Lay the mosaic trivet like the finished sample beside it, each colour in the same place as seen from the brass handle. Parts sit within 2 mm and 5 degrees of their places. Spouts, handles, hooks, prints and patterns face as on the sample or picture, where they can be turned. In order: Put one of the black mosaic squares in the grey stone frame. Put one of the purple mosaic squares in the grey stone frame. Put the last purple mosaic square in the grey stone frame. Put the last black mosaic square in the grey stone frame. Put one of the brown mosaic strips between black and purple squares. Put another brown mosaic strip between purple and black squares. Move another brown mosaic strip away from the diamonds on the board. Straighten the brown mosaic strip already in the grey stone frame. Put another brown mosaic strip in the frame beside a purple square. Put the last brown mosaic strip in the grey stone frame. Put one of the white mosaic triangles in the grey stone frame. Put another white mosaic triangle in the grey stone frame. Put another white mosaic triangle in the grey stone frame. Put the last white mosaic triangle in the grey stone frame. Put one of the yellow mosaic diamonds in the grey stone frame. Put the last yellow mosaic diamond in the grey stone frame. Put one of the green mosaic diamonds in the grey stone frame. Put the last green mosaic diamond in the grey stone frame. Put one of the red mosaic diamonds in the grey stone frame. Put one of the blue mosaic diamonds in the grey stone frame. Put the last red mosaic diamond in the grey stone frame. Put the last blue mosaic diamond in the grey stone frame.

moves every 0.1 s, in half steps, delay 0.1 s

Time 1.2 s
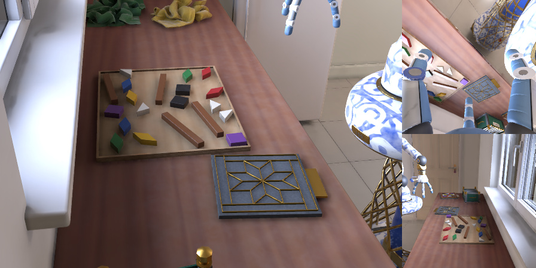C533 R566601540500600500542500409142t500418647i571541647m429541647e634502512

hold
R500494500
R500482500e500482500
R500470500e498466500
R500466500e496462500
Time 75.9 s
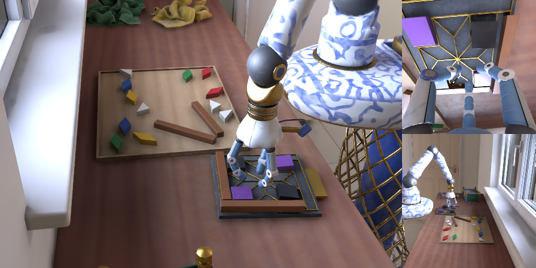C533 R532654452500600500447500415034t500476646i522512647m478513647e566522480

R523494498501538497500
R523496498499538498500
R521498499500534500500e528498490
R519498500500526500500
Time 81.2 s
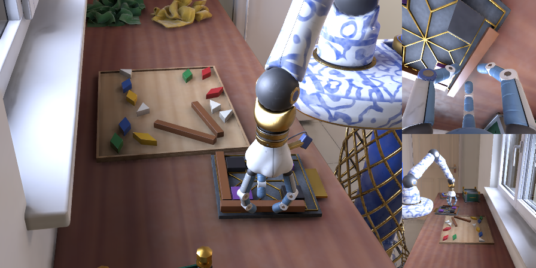C533 R535657433500600500504500400039t500473646i523513646m476513647e565530473

hold
hold
R500500500t500502500i498499500m502499500
Rt500504500i497498500m504498500
Rt500504500m504498500
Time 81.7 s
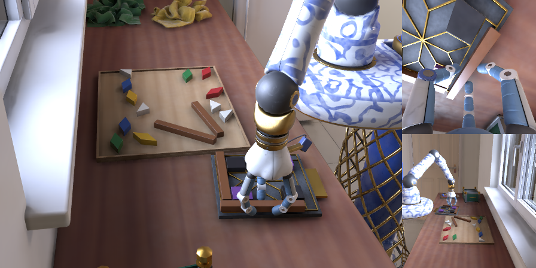C533 R535659433500600500504500400037t500474646i523513646m477513647e565531472

Rt500504500i497498500m504498500
Rt500504500i497498500m504498500
Rt500504500i497498500m504498500
Rt500499500i496498500
Rt500502499i498499499m503498498
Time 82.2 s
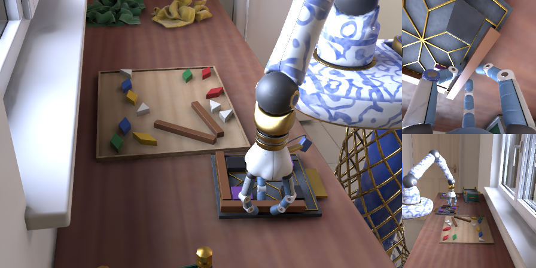C533 R535659433500600500504500400028t500478647i519511647m482511647e565531472

Rt500505498i494497498m506496497
Rt500507498i495497497m506496497
Ri495497498
Ri495496498m506496498
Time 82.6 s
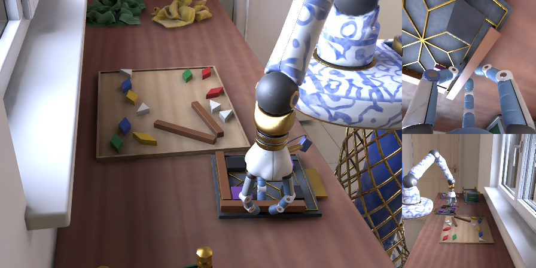C533 R535659433500600500504500400024t500479646i517510646m484510646e565531472

Ri496496498
hold
Ri496497498m505496497
hold
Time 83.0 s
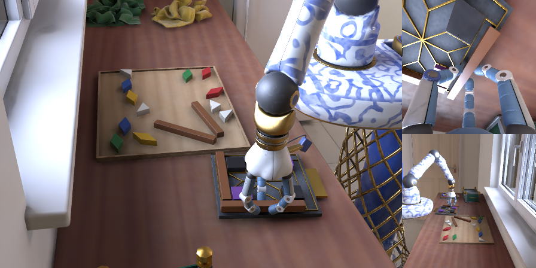C533 R535659433500600500504500400024t500479647i517510646m485510646e565531472

R501494502
R501488504
R505490507500496500500
R508494510
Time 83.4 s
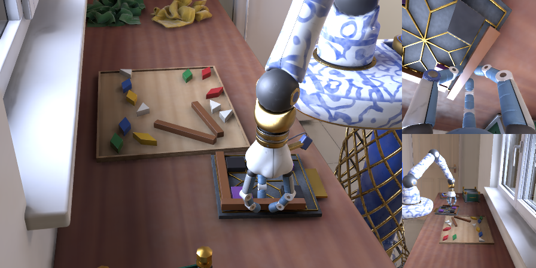C533 R535657434500600500504500400023t500479647i516510646m485510646e565530473

R505498507500496500500
R501498504
hold
hold
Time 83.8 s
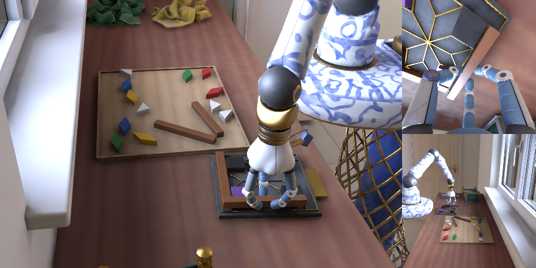C533 R536657435500600500507500400023t500479647i516510646m485510646e565528474

hold
R500502500500502500500
R499506498500504500500
R499510498
R500514500
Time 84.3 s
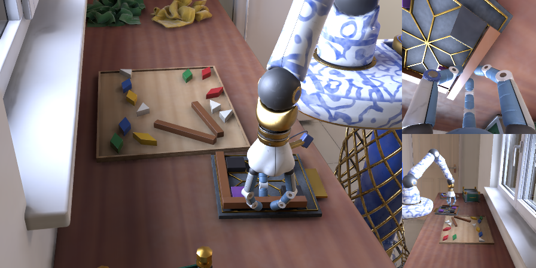C533 R536658435500600500505500400023t500479647i516510646m485510646e565529473

R501510502
R500504500m504495498
R500502500
hold
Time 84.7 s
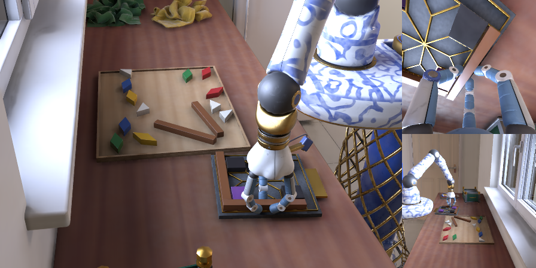C533 R536659435500600500505500400023t500479647i516510645m485510646e565530473

hold
R500496500
R500494500
R500494500
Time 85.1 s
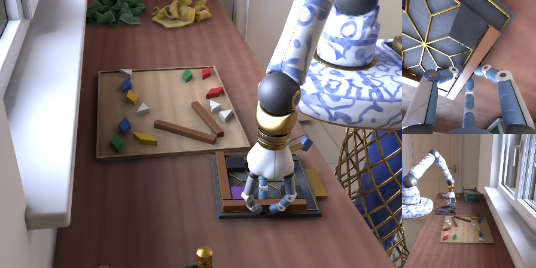C533 R536659435500600500505500400023t500479647i515510645m485510646e565530473

R500498500
R500504500
R500508500
Rt500506497i498496499m503495498
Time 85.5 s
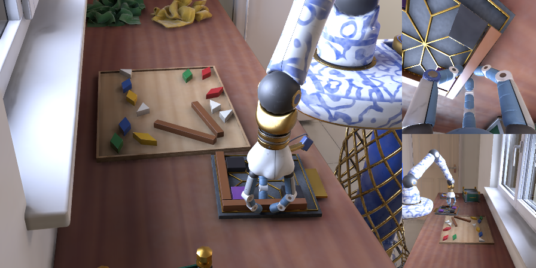C533 R536659435500600500505500400023t500479647i515510645m485510646e565530473

R500502500
hold
hold
R500500500
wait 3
Rt500504499i499498499m501497499
Rt500501500i500499500m500499500
Rt500499500i501500500m499500500
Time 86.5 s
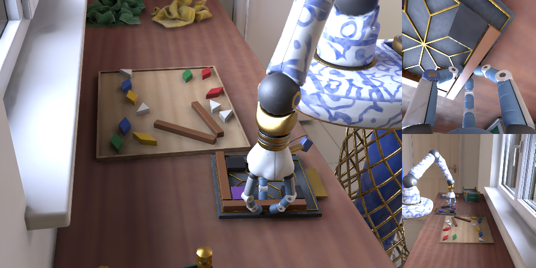C533 R536660435500600500505500400023t500478647i516509645m485509645e564530472

Rt500499500i502501500m498501500
Rt500498499i502501500m498501500
Rt500498499i503502500m497502500
Rt500497499m497502500
Rt500499500m496502500
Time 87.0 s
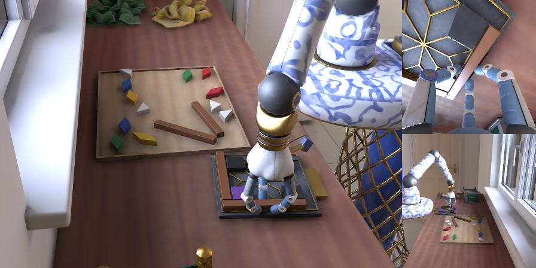C533 R536660435500600500505500400028t500475646i518511645m483511645e564530472

R500496500i503501501m496502501
R500486500t500500501
R502478506i503501501
R510474516500502500500
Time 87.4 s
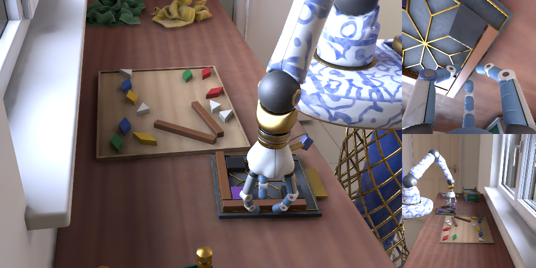C533 R536658435500600500505500400034t500474646i521512646m479513646e565530473

R521474531m499500500
R538476552500504500500
R551482571500506500500
R558488581
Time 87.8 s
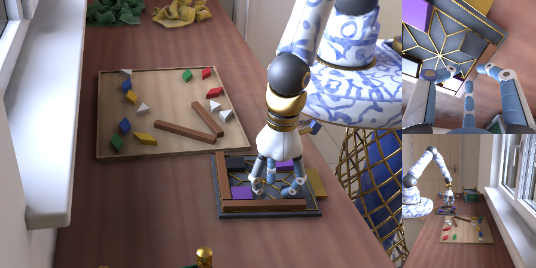C533 R541653443500600500503500400035t500474647i522513646m478513646e568523478

R559492583502506499500
R556496580501506497500
R551502571501504497500
R538508554502504499500
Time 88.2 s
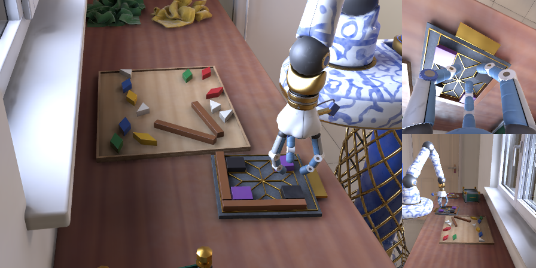C533 R553651460500600499499499400036t500474647i522513646m478513646e572514485

R525510536
R512508517
R502504506
hold
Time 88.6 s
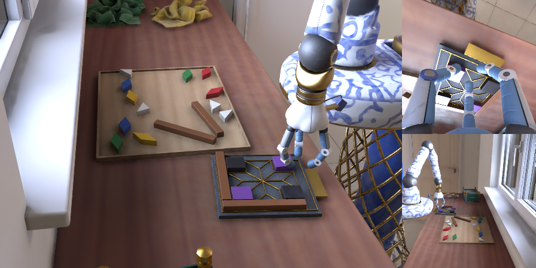C533 R558653466500600500497500400036t500474647i522513646m478513646e573513487

R500500500
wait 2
R500510500
R500520500
R497526499
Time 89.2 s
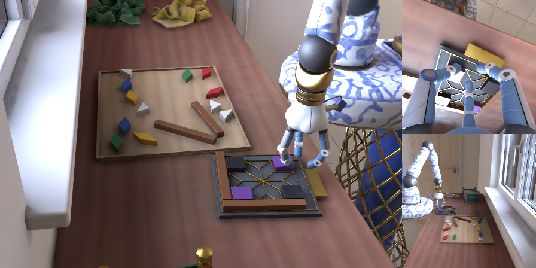C533 R558654466500600500497500400036t500474647i522513646m478513646e573513486

R496524499
R494516500
R492506501
R494500500
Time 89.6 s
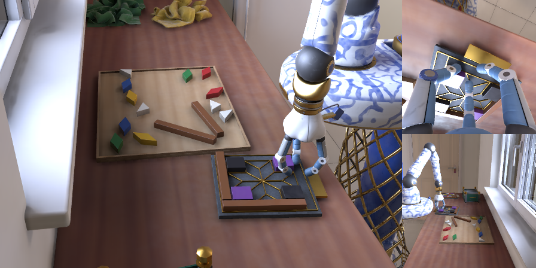C533 R557659466500600501497501400036t500474647i522513646m478513646e570517483

R496498499
hold
hold
R502498499
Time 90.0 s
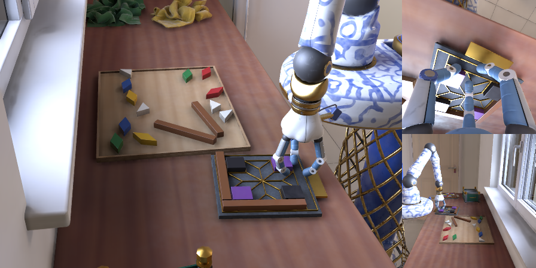C533 R556659466500600500497500400036t500474647i522513646m478513646e569517483

R504494501
R504484501
R503476501
R501482502
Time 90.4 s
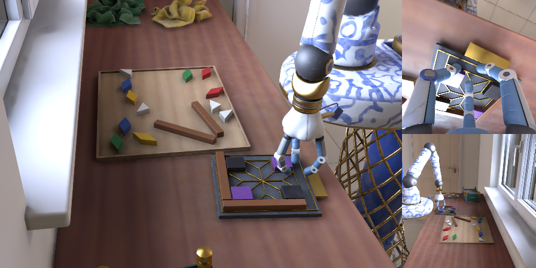C533 R557657466500600500497500400036t500474647i522513646m478513646e570516484

hold
hold
hold
R493492505500506500500t500496500i504502500m496502500
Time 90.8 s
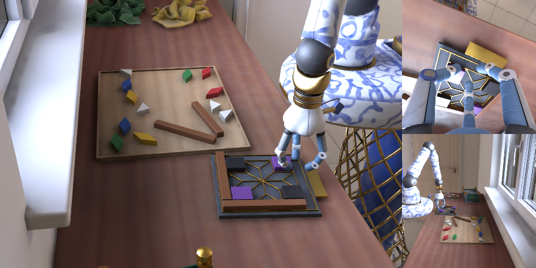C533 R557655466500600500497500400036t500474647i522513646m478513646e571514486

R482484510500512500500
R467482522500520500500i503502500
R456484530500530500500
R446486534500536500500
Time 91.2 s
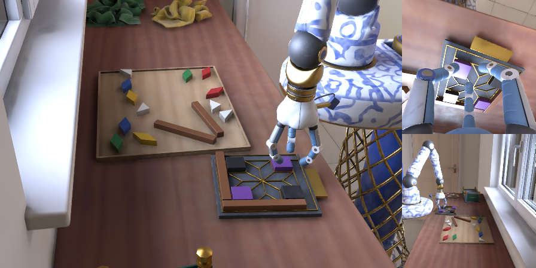C533 R552652469500600500487500401043t500470647i526515647m475515646e571512489

R442488535500538500500
R443492537500536500500
R443494537500536500500
R443494537500538500500
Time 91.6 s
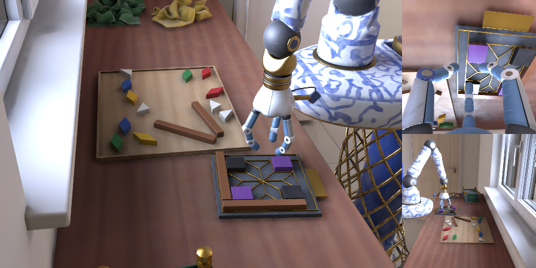C533 R541650477500600500460500408044t500470647i526515647m474515646e565511494

R443496537500538500500
R443498537500538500500e479506507
R443498537500538500500e480508505
R442498535501538502500e477508506
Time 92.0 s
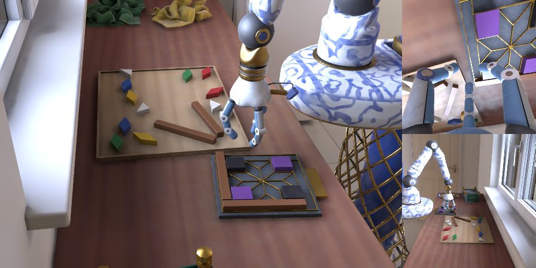C533 R529649485501600500437500423044t500470647i526515647m474515646e560512497

R443500537501538502500e474510509
R443502537500536500500
R445502536500536500500
R444504534500538500500
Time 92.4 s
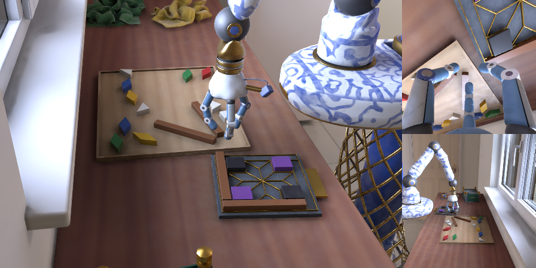C533 R517649492500600500418500443044t500470647i526515647m474515646e554514499

R442506535500538500500
R443506537500538500500
R445508536501536502500
R447512536501536502500
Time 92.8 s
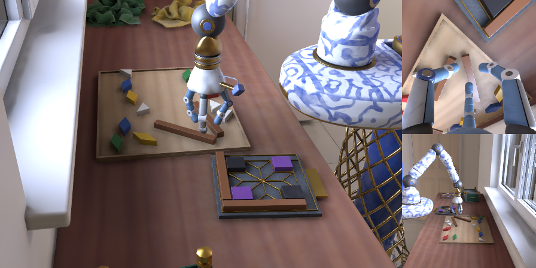C533 R505651500501600500405500468044t500470647i526515647m474515646e548517501

R450514532500534500500
R458514525500526500500
R471514519500520500500
R485512512501512502500
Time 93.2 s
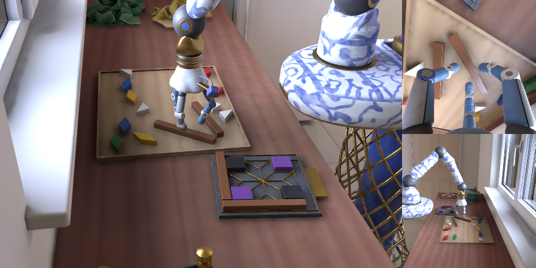C533 R496653506501600500401500488044t500470647i526515647m474515646e541523501

R493508505
hold
hold
hold
R500514500t500506500i495497500m504497500
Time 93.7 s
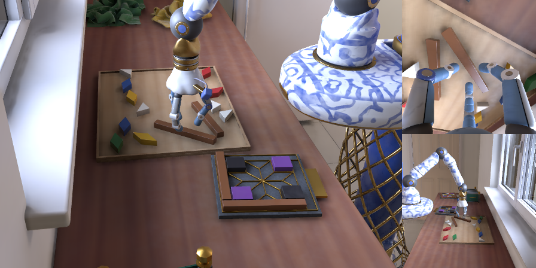C533 R494655507500600500400500493044t500470647i526515647m474515646e539524501

R500528500t500512500i490494500m509495500
R500526500t500504500i498499500m502498500
R500514500t500505498i494496498m506497498
Rt500506497i492495496m508495497
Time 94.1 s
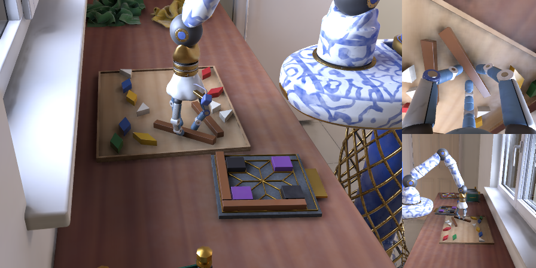C533 R494659507500600500400500493029t500479647i520511647m480512646e537527501

Rt500506498i493496497m507496498
Ri494497498
Rm504499499
Ri494496498
R500500500
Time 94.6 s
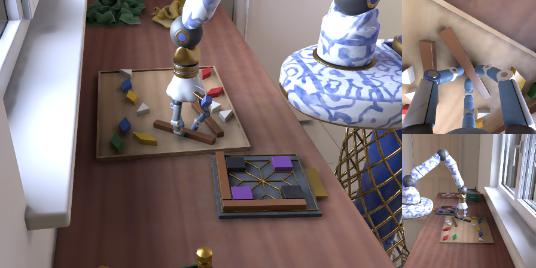C533 R494660507500600500400500493025t500480646i518511646m482510646e536527501

Rm505499499
Ri494495497
R500498500t500504499m505499498
R500488500
R502476499i493495497m505499498
R509468497500498500500
R519468489500494500500
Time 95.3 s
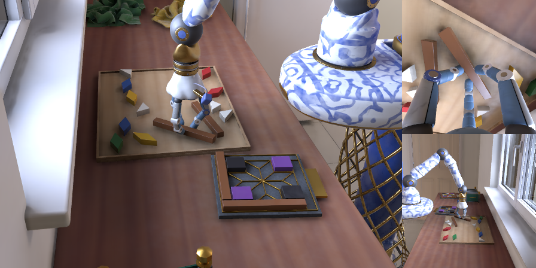C533 R494658507500600500400500493024t500480646i518510646m483509645e538526501

R546470473500484500500
R573474460500476500500
R588480450500472500500e557464482
R593488446499470498500e558470479
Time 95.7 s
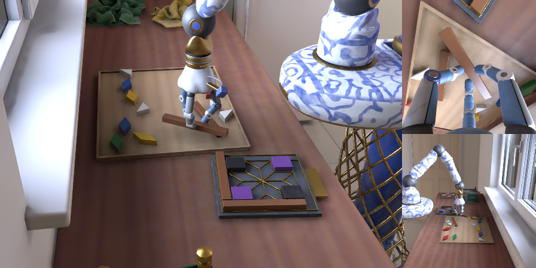C533 R503651502499600500402499483024t500480646i518510646m483509645e546519501

R597494445501468497500e553476481
R598498446501468497500e550480485
R594504448500470500500e543486483
R586510450500472500500e535494479
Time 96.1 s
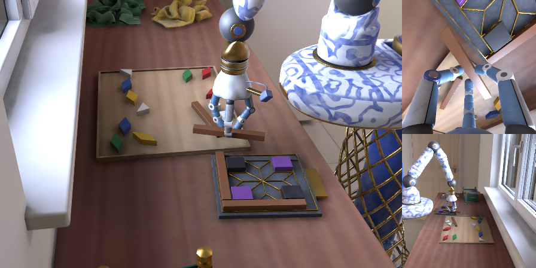C533 R523650490500600500408500461024t500480646i518510646m483510645e558513497

R567514462499478498500e522502479
R548518473499484498500e509508484
R526514484e499508490
R509508495e494504496
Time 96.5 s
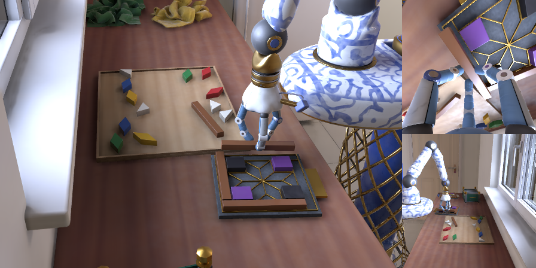C533 R538653482500600500416500446024t500480646i518510646m483510645e563513493

hold
hold
Rm504500499
hold
